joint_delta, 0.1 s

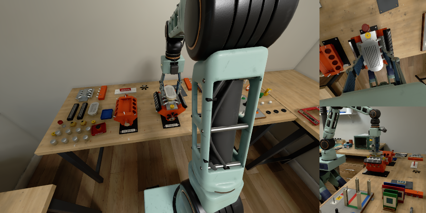R joints -10 17 -14 95 4 69 -5, 502 -10 991, -1 0 -100, 0 -100 0, 70. Torso joints 255. Base. Camera 0 123 1393, 70 -11 -71, -15 -99 0

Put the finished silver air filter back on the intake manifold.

R500495500490498514501500 B500500500
